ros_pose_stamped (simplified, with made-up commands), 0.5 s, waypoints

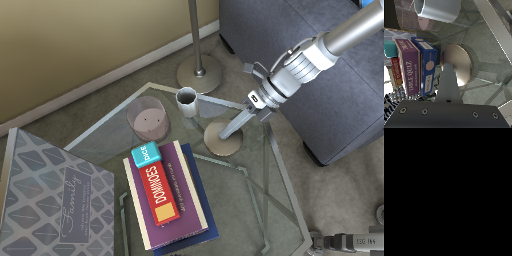R 578 -174 628, 61 48 -64, -50 -40 -77, 0. Camera 555 101 1292, 15 -38 -91, -98 -17 -9
pose: {position: {x: 0.5783, y: -0.1744, z: 0.6278}, orientation: {x: -0.814, y: 0.395, z: -0.187, w: 0.383}}
gripper: {position: 0.0000}

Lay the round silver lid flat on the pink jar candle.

pose: {position: {x: 0.5202, y: -0.1856, z: 0.6248}, orientation: {x: -0.815, y: 0.396, z: -0.185, w: 0.381}}
